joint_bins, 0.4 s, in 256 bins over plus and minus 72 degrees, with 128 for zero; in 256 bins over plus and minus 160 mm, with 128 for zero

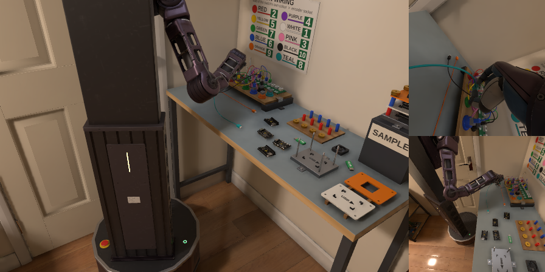R joints -41 16 49 124 66 -49 -58, 266 -414 930, 35 -28 -89, 92 29 27, 3, tips 15 28 90, 15 49 92, 5 38 53, -8 36 46, -18 35 43. Torso joints 767. Base. Camera -1058 -228 1446, 85 -4 -53, -4 -100 1

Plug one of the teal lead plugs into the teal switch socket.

128 121 148 126 127 120 159 0 128 128 128 128 128 128 128 128 128 128 128 128 128 128 128 128 128 128 128
